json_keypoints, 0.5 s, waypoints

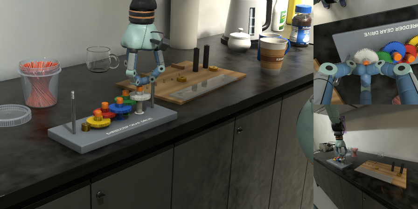R 342 325 94, 0 1 -100, 58 81 1, 0, tips 0 -8 134, 7 4 134, -7 4 134. Base. Camera -505 1048 447, 69 -64 -34, -67 -74 3
{"arm": {"points": [341.4, 324.3, 213.5, 335.9, 317.2, 93.4, 347.6, 333.5, 93.6], "thumb": [0.0, -7.8, 133.9], "index": [6.7, 3.9, 134.4], "middle": [-6.8, 3.9, 134.2]}, "base": [0.0, 0.0, 0.000]}

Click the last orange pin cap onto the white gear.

{"arm": {"points": [341.4, 324.3, 199.5, 335.9, 317.2, 79.4, 347.6, 333.5, 79.6], "thumb": [0.0, -5.1, 131.3], "index": [1.3, 0.8, 130.6], "middle": [-1.1, 0.6, 130.4]}, "base": [0.0, 0.1, 0.000]}
